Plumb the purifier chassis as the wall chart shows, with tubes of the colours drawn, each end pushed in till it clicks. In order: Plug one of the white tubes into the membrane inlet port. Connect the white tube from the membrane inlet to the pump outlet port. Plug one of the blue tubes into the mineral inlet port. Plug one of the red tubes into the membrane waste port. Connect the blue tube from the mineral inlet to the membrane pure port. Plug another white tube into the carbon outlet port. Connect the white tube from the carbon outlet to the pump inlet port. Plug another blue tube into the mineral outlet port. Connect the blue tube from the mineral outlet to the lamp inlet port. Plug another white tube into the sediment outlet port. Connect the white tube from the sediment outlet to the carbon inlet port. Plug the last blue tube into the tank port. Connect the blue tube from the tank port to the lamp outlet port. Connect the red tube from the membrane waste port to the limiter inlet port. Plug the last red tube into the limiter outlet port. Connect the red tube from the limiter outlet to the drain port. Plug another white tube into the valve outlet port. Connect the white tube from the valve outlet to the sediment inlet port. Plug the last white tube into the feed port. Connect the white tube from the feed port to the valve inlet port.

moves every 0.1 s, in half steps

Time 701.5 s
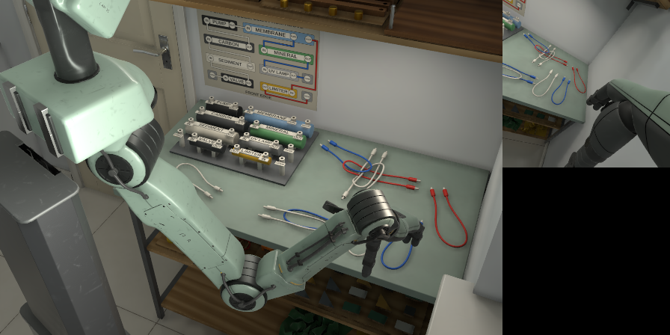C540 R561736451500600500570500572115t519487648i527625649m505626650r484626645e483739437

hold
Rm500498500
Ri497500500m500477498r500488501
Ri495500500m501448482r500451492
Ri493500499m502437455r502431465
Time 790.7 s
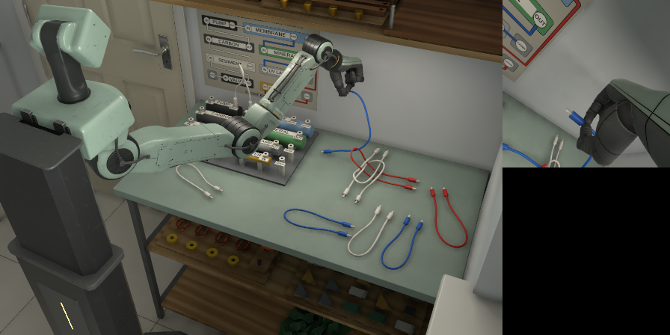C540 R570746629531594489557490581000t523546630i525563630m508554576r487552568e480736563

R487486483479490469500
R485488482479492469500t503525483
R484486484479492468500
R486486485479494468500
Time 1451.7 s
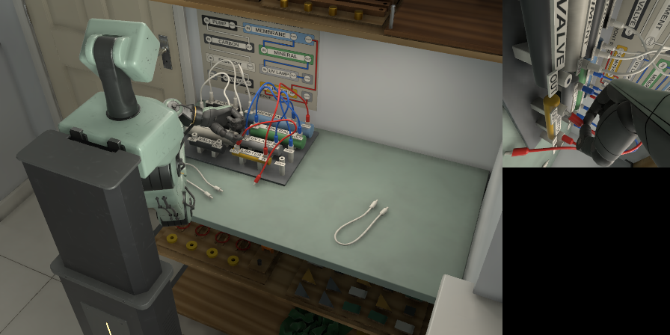C540 R482781622579537452549510587000t523544630i525562631m508554575r487552567e429787545

hold
hold
hold
R493500502498504487500
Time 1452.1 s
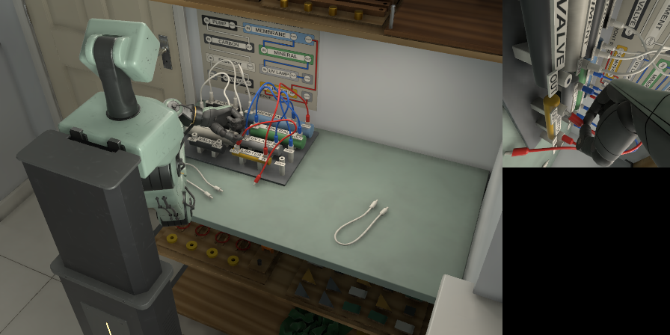C540 R482781622579536451549509587000t523544630i525562631m508554575r487552567e429787545

R487500502496508473500
R482500502498508468500t501515492i503488492
R482502502499506472500t501518490i503485490
R489502502503504491500t502520488i504483488
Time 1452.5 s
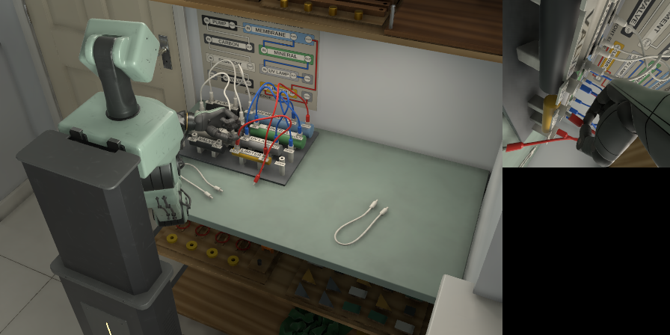C540 R479780622582520446555500584000t523545630i525562631m508554575r487552567e426786545

R492500504509502510500t502522486i504481486
R497500503512500519500t503524485i505479485
R497500503514500522500t503526483i505478483
R497500503514500522500
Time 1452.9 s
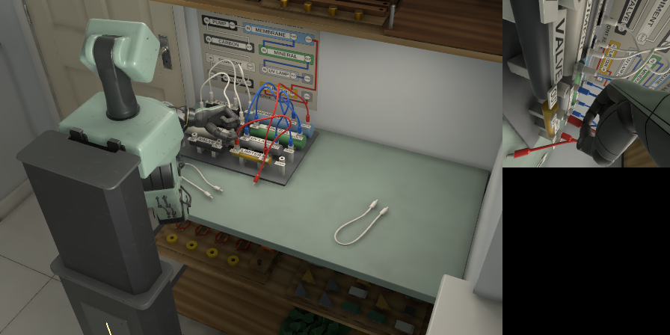C540 R478780623578535449555499583000t523545630i525561631m508554575r487552567e426786546

R497500503512500519500
R497502501509500511500
Rt504526482
Ri505477483
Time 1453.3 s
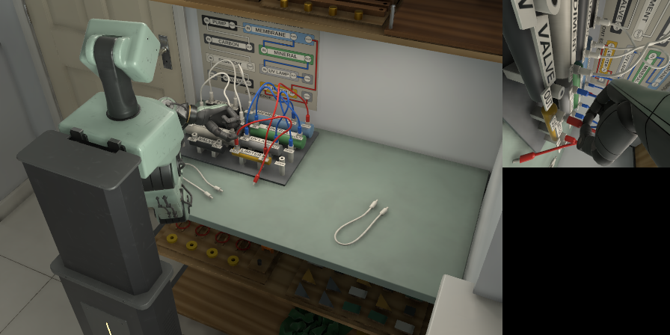C540 R478781623576543451555499583000t523545630i525561631m508554575r487552567e427786546

hold
hold
hold
hold
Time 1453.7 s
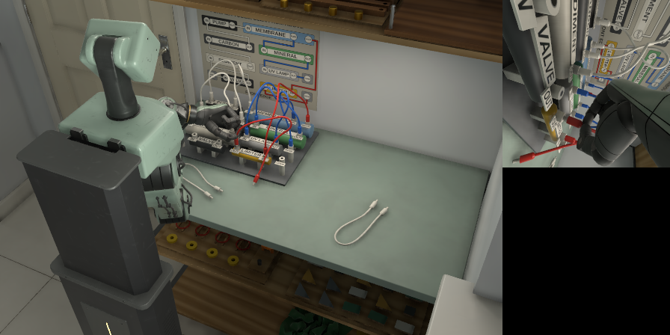C540 R478780623575543451555499583000t523545630i525561631m508554575r487552567e427786546

Ri505477482
hold
hold
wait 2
R497508501
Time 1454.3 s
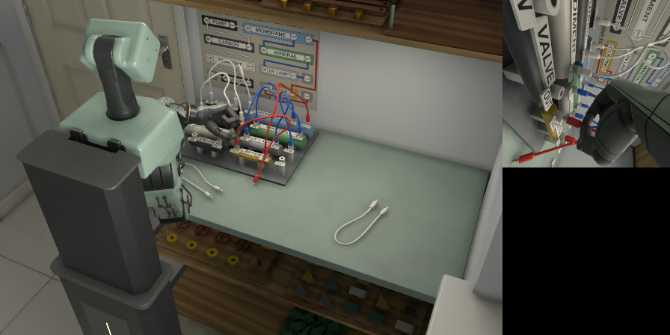C540 R478780623576543451555498583000t522545631i526561631m508554575r487552567e427786546

R497516503
R497522503
R499526502
R500528500
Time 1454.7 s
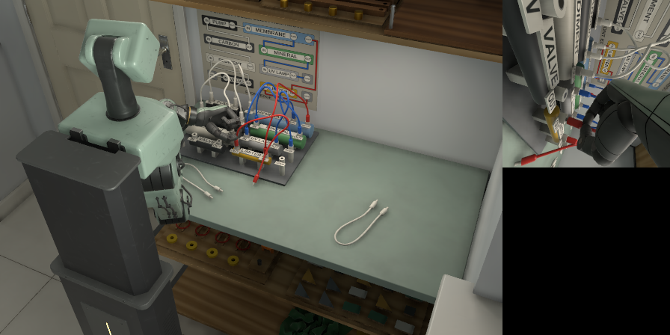C540 R478782623576543451555498583000t522545630i525561631m508554575r487552567e427786546

R500530500
R497526501
R495528502
R494530504
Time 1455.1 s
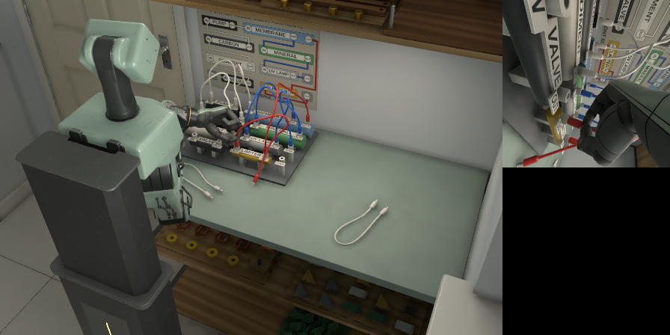C540 R478783623575544451556497583000t522546630i525561631m508554575r487552567e427786546

R492532504
R495532502
R496530501
R496522501
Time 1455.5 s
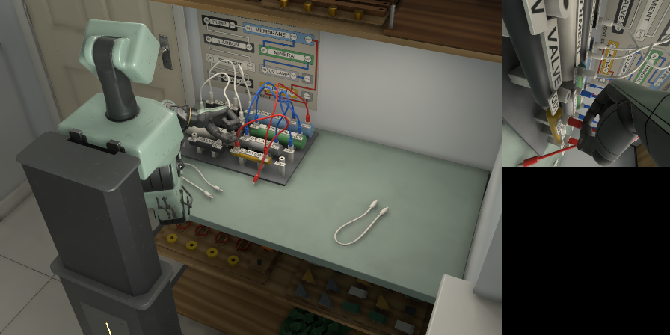C540 R478783623575544451556497583000t522546630i525562631m508554575r487552567e427786546

R496512501
R496506501
R496502501
R496502501
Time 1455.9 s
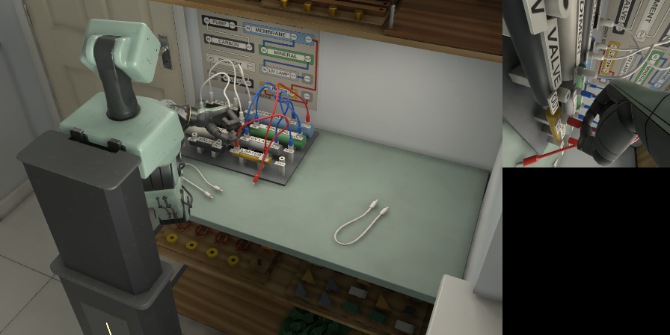C540 R478783623575543451555498583000t522546630i525561631m508554575r487552567e427786546

hold
R497502501
hold
Rt504526482
Rt503518488i503486489m500499503r500499503
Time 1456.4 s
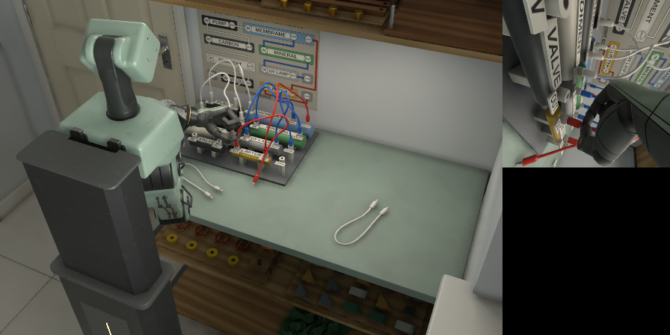C540 R478783623576543451555498583000t522546630i525561631m508554575r487552567e427786546

Rt501503496i500503497m500499507r500499506
R498504499499500502500t500491499i498515500m500498510r500496509
Rt500488499i497517500m500499507r500497508
R499502502t501487501i498513501m500500503r500499506
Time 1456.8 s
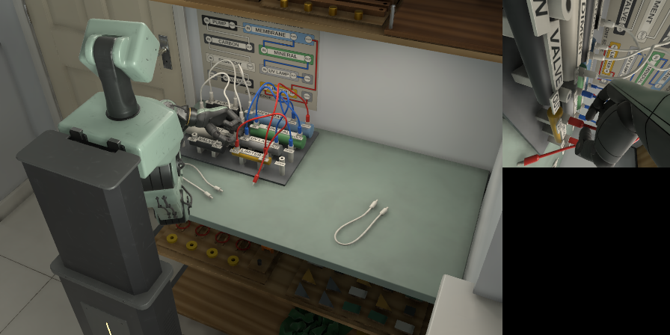C540 R478783623575543450555499583009t522536629i523577630m508552585r487548577e427786546

Rt500495500i499504500m500500503
Rm500500504
Rt500502499i500499500
Rt500501500
R500500500
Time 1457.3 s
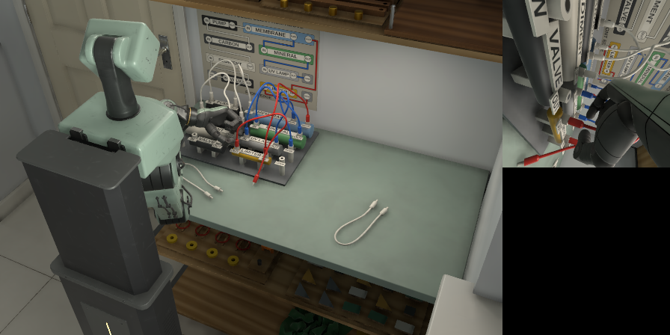C540 R478783623575544450555499583012t522534628i523579630m508552589r487548579e427786546

R497496501
R492494504
R490492505499496504500
R488492504499492508500
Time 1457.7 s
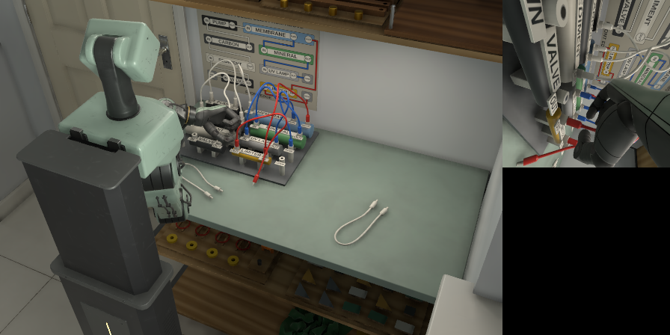C540 R476782624575544451554500584012t522534629i523579630m508552589r487548579e426785546

R487488502500490513500
R486486497499486515500
R486484491498482518500
R488486485497478522500
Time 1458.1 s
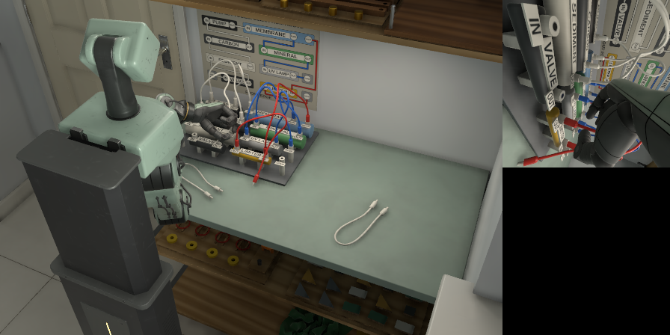C540 R473780624575552459545506589012t522534629i523579630m508552589r487548579e427786545

R491488482497474522500
R495490477497472522500
R498492474497470520500
R500492475500468519500
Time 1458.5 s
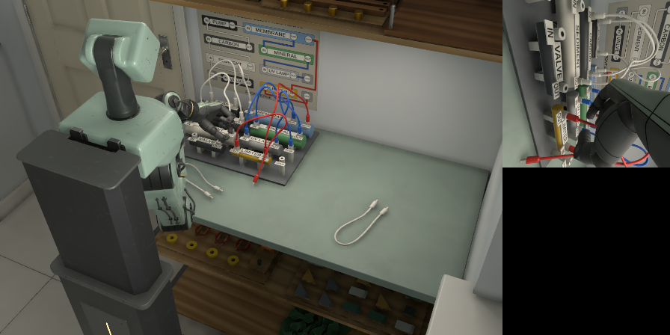C540 R472778620573563474522514596012t522534629i523579630m508552589r487548579e430789540

R502496471500468519500
R504496470500468517500
R506498470501466515500
R506500470499466515500
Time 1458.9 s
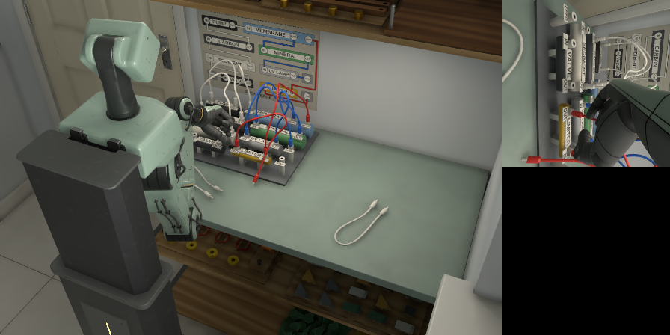C540 R472777614569572493494515599012t522534629i523579630m508552589r487548579e434793533

R509502469502466513500
R511506468504466512500
R514508467505466510500
R515508467505464510500
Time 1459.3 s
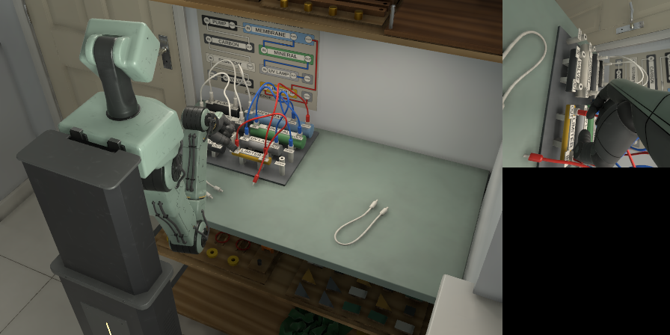C540 R473778608562578513467511594012t522534629i523579630m508552589r487548579e440796524

R517510468508464509500
R519514469508466507500
R522518467510466508500
R524520468511466506500
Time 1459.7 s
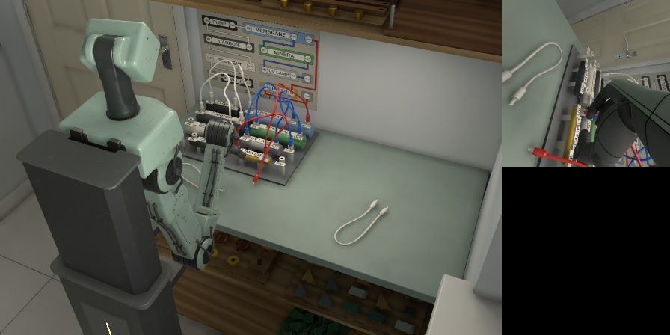C540 R477781602551579534442502582012t522534629i523579630m508552589r487548579e443799512

R528524467513468505500
R532530469515468505500
R536536470516472501500
R538540475517476500500
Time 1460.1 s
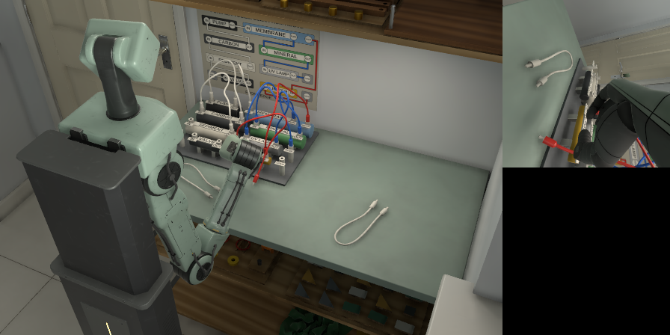C540 R483787596538575554424492565012t522534629i523579630m508552589r487548579e442800502

R536544487513482498500
R532542498509488499500
R525534508
R517526512
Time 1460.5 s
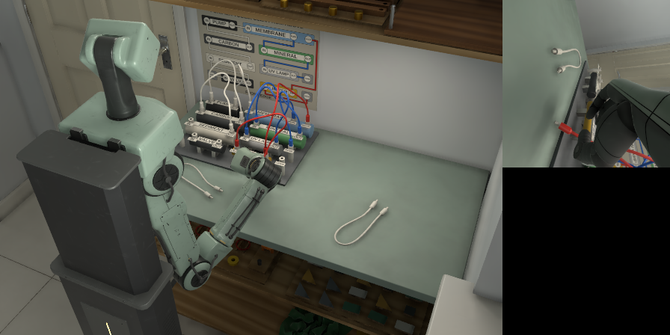C540 R490796595532570563418487556012t522534629i523579630m508552589r487548579e442801499

R508514509
hold
R500500500
hold
R499502502t500501500i500499500
